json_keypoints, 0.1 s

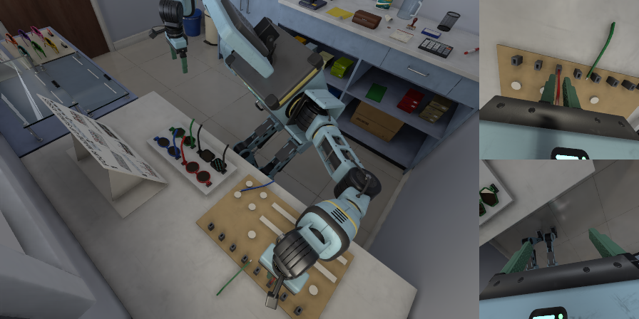R 401 -278 204, 0 0 -100, 0 -100 0, 110. L 517 621 89, 5 1 -100, 29 -96 0, 16. Base. Camera 702 662 793, -35 -49 -80, -85 52 6
{"right": {"points": [401.1, -278.2, 324.2, 401.2, -213.2, 204.2, 401.2, -343.2, 204.2]}, "left": {"points": [510.7, 619.4, 208.8, 521.9, 603.8, 89.1, 511.6, 637.8, 88.9]}, "base": [0.0, 0.0, 0.000]}

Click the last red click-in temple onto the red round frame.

{"right": {"points": [401.3, -278.3, 323.9, 401.3, -213.3, 203.9, 401.3, -343.3, 203.9]}, "left": {"points": [510.6, 619.3, 208.8, 519.7, 611.1, 89.0, 513.9, 630.3, 88.9]}}
